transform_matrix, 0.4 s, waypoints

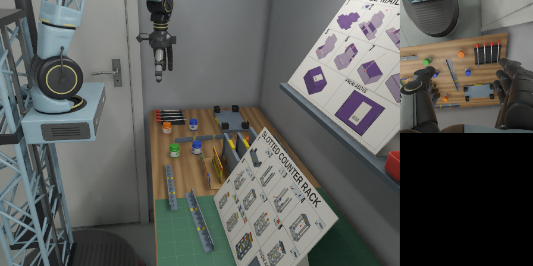R 406 353 1088, 0 0 -100, 18 98 0, 142, tips 0 -84 177, 30 81 179, 0 81 179, -30 81 179. Base. Camera 349 -1068 1509, 15 88 -45, 99 -15 3
matrix: -0.984 0.179 -0.002 0.406 0.179 0.984 -0.001 0.353 0.001 -0.002 -1.000 1.088; gripper: 0.142; thumb: 0.000 -0.084 0.177; index: 0.030 0.081 0.179; middle: 0.000 0.081 0.179; ring: -0.030 0.081 0.179
base: 0.000 0.000 0.000

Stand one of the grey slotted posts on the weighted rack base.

matrix: -0.886 0.463 -0.003 0.411 0.463 0.886 -0.001 0.339 0.002 -0.002 -1.000 1.066; gripper: 0.114; thumb: 0.000 -0.072 0.176; index: 0.030 0.064 0.178; middle: 0.000 0.064 0.178; ring: -0.030 0.064 0.178
